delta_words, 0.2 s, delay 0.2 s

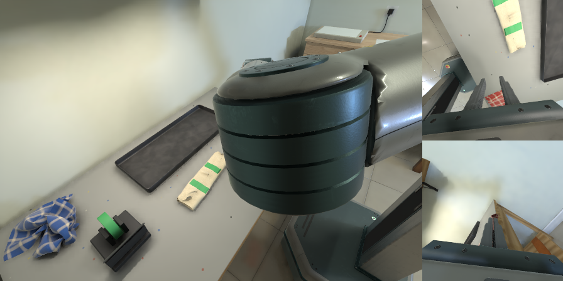R 404 573 835, -83 7 55, 27 92 29, 3. L 137 456 495, 16 97 20, -67 -5 74, 40. Base. Camera 1378, -3 67 74, 100 5 0

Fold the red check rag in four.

R left 5 up 19 near 9 tipaway 15 ccw 1 tipright 10 close 3 B500500500
